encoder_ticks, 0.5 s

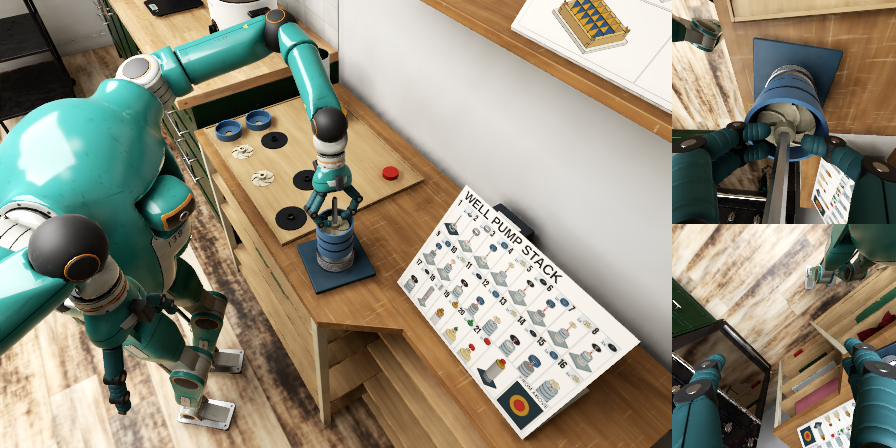R joints -14 104 61 126 -57 108 138, 254 -360 1135, 0 -1 -100, 0 100 -1, 126, tips 0 -75 146, 12 74 147, -12 74 147. L joints 105 56 -90 102 -77 60 97, 481 69 957, 6 -26 -96, 85 51 -8, 29, tips 0 25 130, 12 -20 130, -12 -21 131. Torso joints 469. Base. Camera 558 -613 1730, -7 66 -75, 99 10 -1
1892,3237,2737,3481,1403,3276,3621,126,0,-75,146,12,74,147,-12,74,147,3246,2682,1018,3208,1177,2734,3148,29,0,25,130,12,-20,130,-12,-21,131,469,0,0,2048

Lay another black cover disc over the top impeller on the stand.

1892,3237,2737,3481,1403,3276,3622,126,0,-75,146,12,74,147,-12,74,147,3255,2688,1026,3207,1189,2748,3143,30,0,25,129,12,-22,130,-12,-23,130,469,0,0,2048
